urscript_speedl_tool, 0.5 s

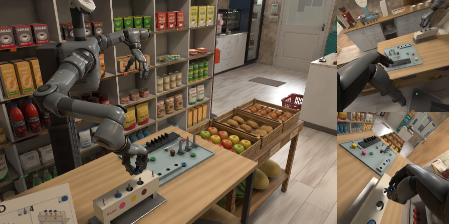R -122 582 815, 1 100 1, 71 -1 70, 17, tips 17 31 123, 25 64 125, 6 64 124, -14 43 56. L -194 396 1466, -34 92 -18, -80 -19 56, 96, tips 17 13 122, 29 -106 123, 6 -107 125, -18 -107 121. Base. Camera 1616, 0 40 92, 100 0 0

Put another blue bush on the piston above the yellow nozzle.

speedl(in_tool([-0.008, -0.065, 0.038, -0.01, 0.00, 0.00]), a=5) # right
rq_move(250) # right
set_thumb([0.001, -0.006, 0.004]) # right
set_index([0.000, 0.003, 0.000]) # right
set_middle([0.000, 0.002, 0.001]) # right
set_ring([0.000, 0.000, 0.000]) # right
speedl(in_tool([0.000, 0.000, 0.000, 0.00, 0.00, 0.00]), a=5) # left
rq_move(0) # left
set_thumb([0.000, 0.000, 0.000]) # left
set_index([0.000, 0.000, 0.000]) # left
set_middle([0.000, 0.000, 0.000]) # left
set_ring([0.000, 0.000, 0.000]) # left
set_base([0.000, 0.000, 0.000])
